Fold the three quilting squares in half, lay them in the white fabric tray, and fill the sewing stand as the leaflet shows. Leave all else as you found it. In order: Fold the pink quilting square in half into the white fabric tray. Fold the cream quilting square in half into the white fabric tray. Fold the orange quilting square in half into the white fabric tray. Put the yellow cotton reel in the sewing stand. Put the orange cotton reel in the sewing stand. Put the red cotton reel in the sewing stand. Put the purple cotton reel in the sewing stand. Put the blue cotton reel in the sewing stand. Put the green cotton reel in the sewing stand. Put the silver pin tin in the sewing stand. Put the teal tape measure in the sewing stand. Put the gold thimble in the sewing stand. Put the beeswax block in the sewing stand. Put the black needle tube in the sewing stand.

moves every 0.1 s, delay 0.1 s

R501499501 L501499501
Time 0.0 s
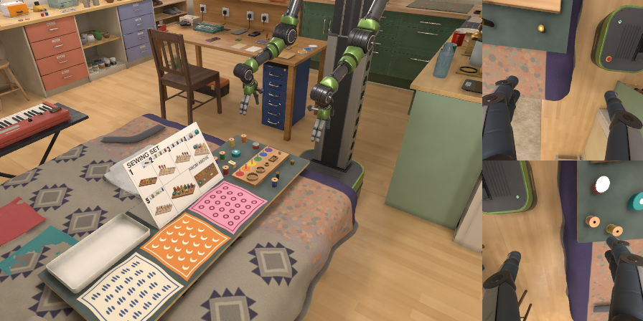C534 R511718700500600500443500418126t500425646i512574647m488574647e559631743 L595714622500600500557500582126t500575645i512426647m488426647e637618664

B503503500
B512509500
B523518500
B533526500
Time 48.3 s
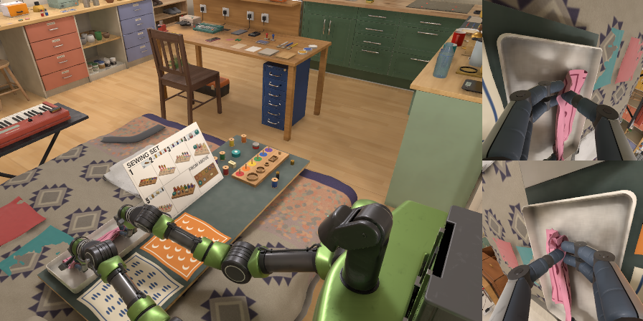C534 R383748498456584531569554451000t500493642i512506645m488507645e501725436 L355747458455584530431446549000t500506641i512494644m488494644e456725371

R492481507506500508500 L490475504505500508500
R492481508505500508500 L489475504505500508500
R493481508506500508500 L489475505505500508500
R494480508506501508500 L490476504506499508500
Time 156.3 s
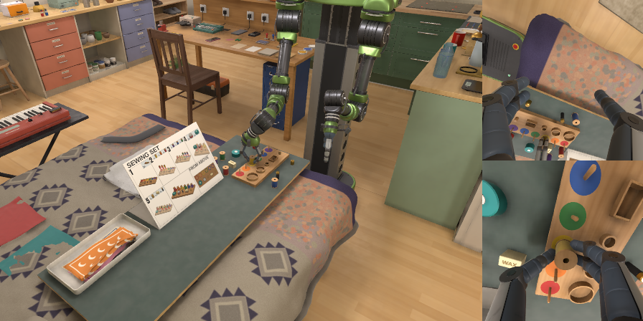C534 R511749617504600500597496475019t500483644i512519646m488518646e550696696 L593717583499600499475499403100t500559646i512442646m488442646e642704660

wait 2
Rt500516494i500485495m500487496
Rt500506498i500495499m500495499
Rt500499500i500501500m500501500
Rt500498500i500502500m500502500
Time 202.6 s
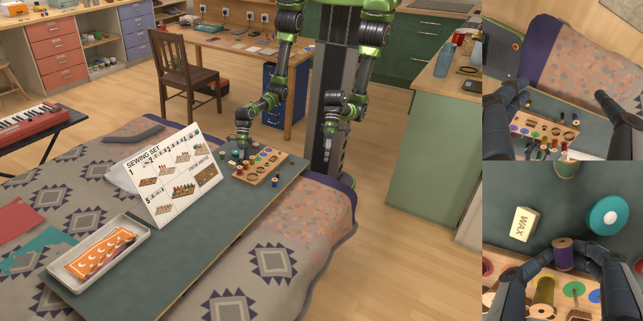C534 R500756627500600503516497599024t500481645i512521646m488521647e549703716 L593717583499600499475499403100t500559646i512442646m488442646e642704660

hold
R500496502
R499492502
R498486503
R497481504
R497475506500500501500
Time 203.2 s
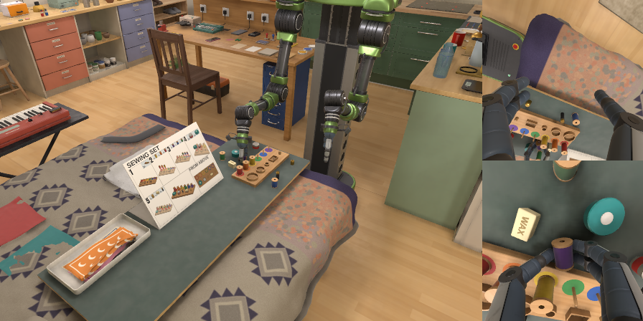C534 R500754628500600503516497599024t500481645i512521646m488521647e549703716 L593717583499600499475499403100t500559646i512442646m488442646e642704660

R497471507501499503500
R497468509501498506500
R497468509501497508500
R498468509502497509500
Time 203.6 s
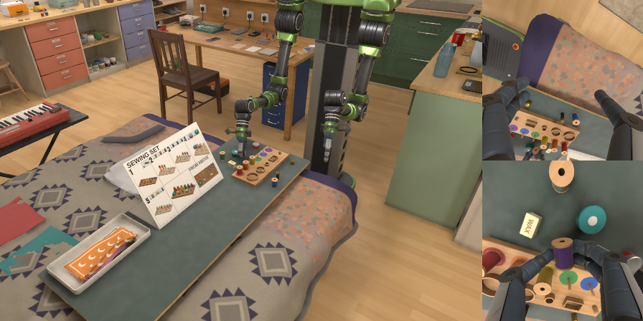C534 R498746630498600504516497599024t500481645i512521646m488521647e549703717 L593717583499600499475499403100t500559646i512442646m488442646e642704660

R498469509502496510500
R498469509502496512500
R499470510501495513500
R499470510501495515500
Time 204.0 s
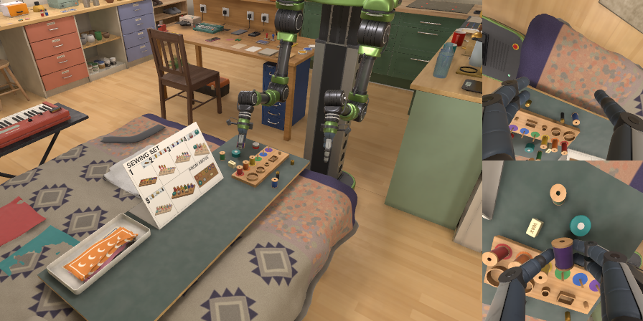C534 R497736632486599505512497599024t500481645i512521646m488521647e551704718 L593717583499600499475499403100t500559646i512442646m488442646e642704660

R500471510501495516500
R500474508501495515500
R501478507501495514500
R501483506501496511500
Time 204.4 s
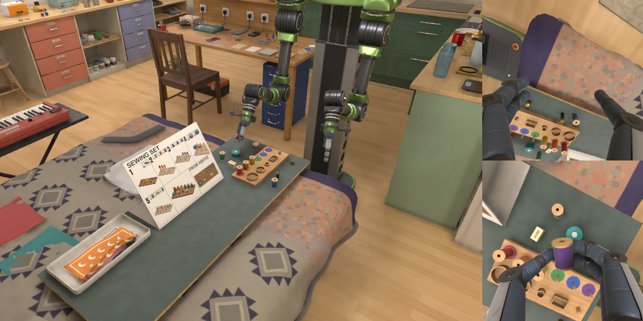C534 R497726635469595505507497600024t500481645i512521646m488521647e553704721 L593717583499600499475499403100t500559646i512442646m488442646e642704660

R501487505501497509500
hold
hold
hold
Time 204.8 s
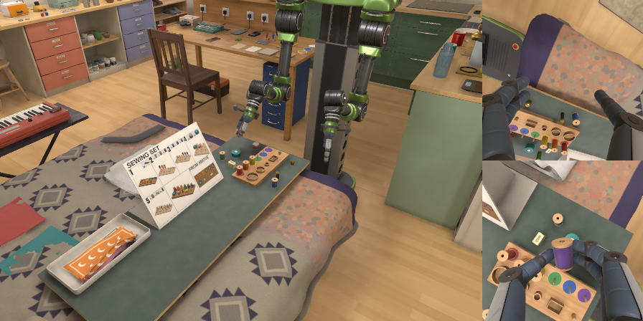C534 R497722637459591504503497600024t500481645i512521646m488521647e555705723 L593717583499600499475499403100t500559646i512442646m488442646e642704660

R500499501500500501500
hold
hold
hold
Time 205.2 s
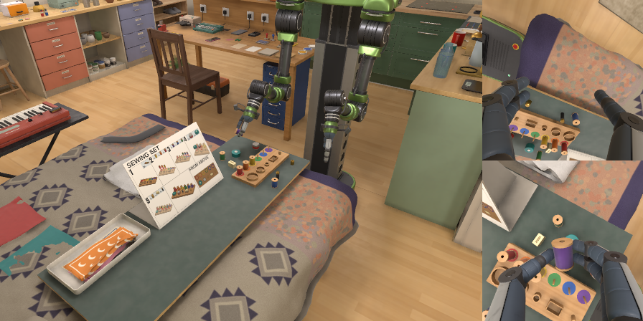C534 R496721637458591505503496600024t500481645i512521646m488521647e555705723 L593717583499600499475499403100t500559646i512442646m488442646e642704660

R502500502500498500500t500512496i500488496
R503500502499495501500
R505500504499492502500
R507500505499489503500
R509501506498485504500
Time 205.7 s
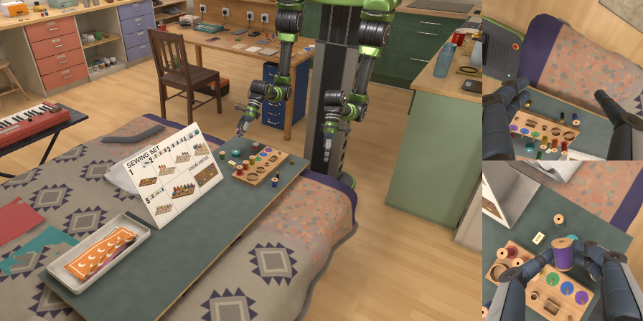C534 R497721637457590501497497600024t500480645i512521646m488521647e556705725 L593717583499600499475499403100t500559646i512442646m488442646e642704660

R511502507498483504500
R512502508497481505500
R513502508497481505500
R513502508497481506500
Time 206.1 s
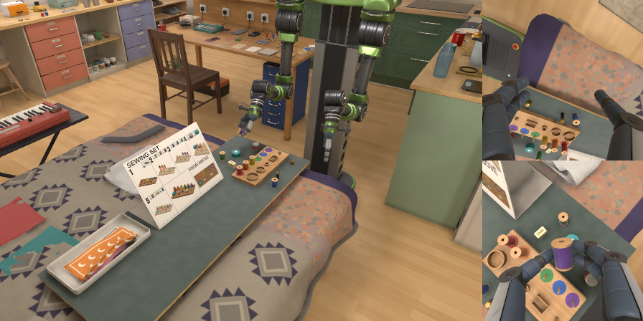C534 R501722639453588491479499598024t500480645i512521646m488521647e559706731 L593717583499600499475499403100t500559646i512442646m488442646e642704660

R513502507497481506500
R513503507496481506500
R513503507496481506500
R514504508496481506500
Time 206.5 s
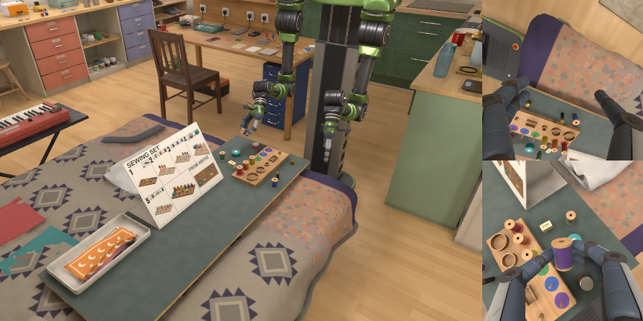C534 R505723641451584477458500591024t500480645i512521646m488521647e563706740 L593717583499600499475499403100t500559646i512442646m488442646e642704660

R514503508496481506500
R514503507495481506500
R514504507495480506500
R514505507495481506500
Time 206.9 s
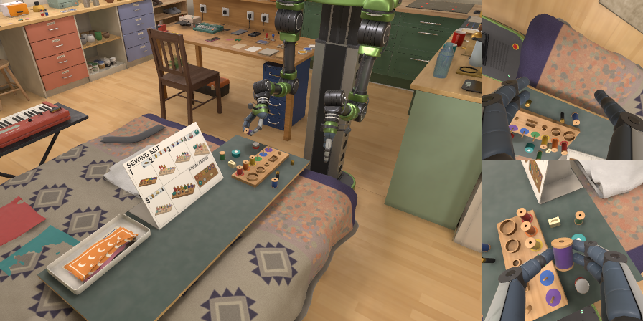C534 R509724643451579463440500580024t500480645i512521646m488521647e568705747 L593717583499600499475499403100t500559646i512442646m488442646e642704660

R514505507494481506500
R515504506494483506500
R515505507493484506500
R515505506492487506500
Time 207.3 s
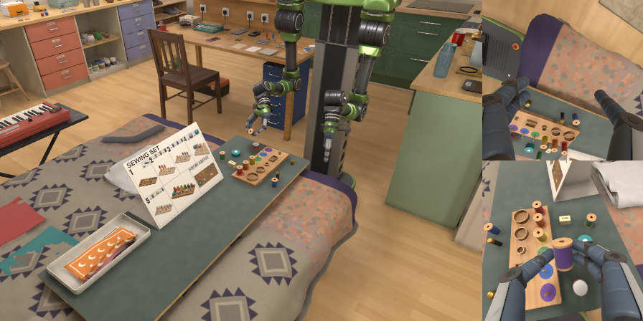C534 R514726644455573448424500565024t500480645i512521646m488521647e573704753 L593717583499600499475499403100t500559646i512442646m488442646e642704660

R515506507491489506500
R516506506490491506500
R516506506489492507500
R516507506488493507500
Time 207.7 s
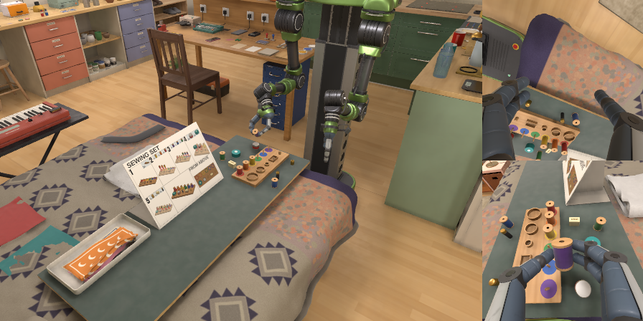C534 R519728646458564436417501555024t500480645i512521646m488521647e579702759 L593717583499600499475499403100t500559646i512442646m488442646e642704660

R516508506487493508500
R517508506486494508500
R516508506485495508500
R516508506485495508500
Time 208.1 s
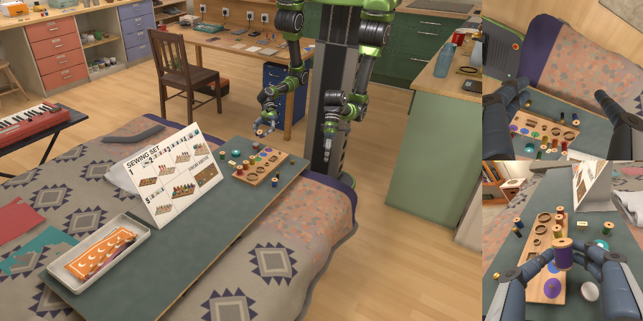C534 R524730647458550424413501549024t500480645i512521646m488521647e584699765 L593717583499600499475499403100t500559646i512442646m488442646e642704660

R516509506485496508500t500511497m500487496
R516509506485498509500
R515509505485499509500
R515509506484501509500i500490497m500488496
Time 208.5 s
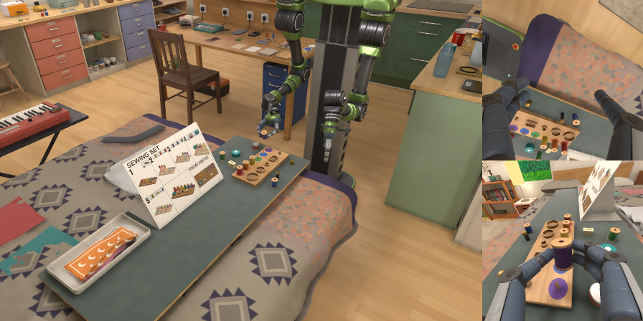C534 R529732648458533416411501545024t500479645i512520646m488520646e588696770 L593717583499600499475499403100t500559646i512442646m488442646e642704660

R515509505484503508500m500489496
R513510505485504508500t500511496i500491497m500490496
R511512504486504507500t500511497i500492498
R508513504488504507500
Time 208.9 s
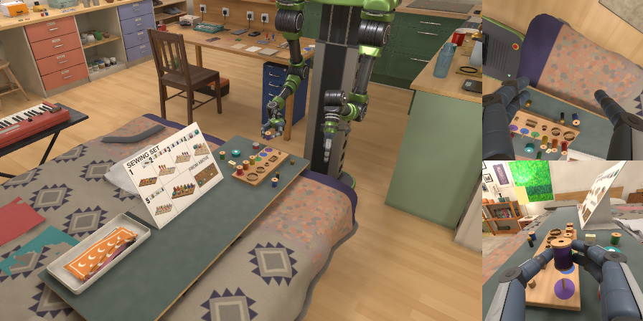C534 R534735650453514413412501548024t500479645i512520646m488520646e585695775 L593717583499600499475499403100t500559646i512442646m488442646e642704660

R505513502490503506500i500491498
R503512502493503504500t500512496
R501509501495502503500
R501505501
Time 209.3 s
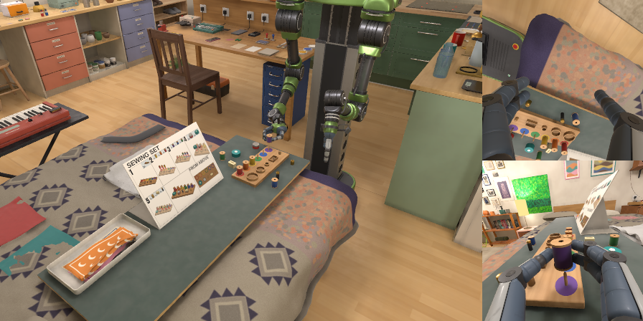C534 R535739650449502414414501551024t500479646i512520646m488520646e580696776 L593717583499600499475499403100t500559646i512442646m488442646e642704660

Rt500511496i500492497m500491497
hold
hold
hold
